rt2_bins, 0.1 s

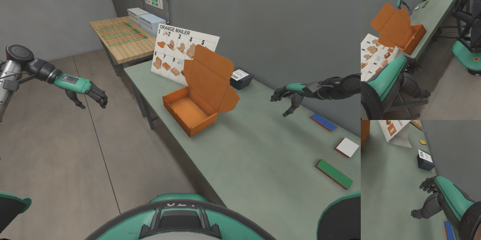R 471 -424 970, 2 2 -100, 100 9 3, 70, tips 15 4 125, 21 89 125, 4 89 125, -13 90 122, -27 91 108. L 470 371 973, -1 -1 -100, -9 100 -1, 70, tips 14 -4 125, 21 -90 126, 4 -89 126, -13 -90 122, -27 -90 109. Base. Head 0 48. Camera 111 0 1339, 61 0 -79, 0 -100 0

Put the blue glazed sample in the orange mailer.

0 129 107 125 128 128 105 70 128 128 128 128 128 128 128 128 128 128 128 128 128 128 128 128 128 128 128 128 128 68 128 128 128 128 128 128 128 128 128 128 128 128 128 128 128 128 128 128 128 128
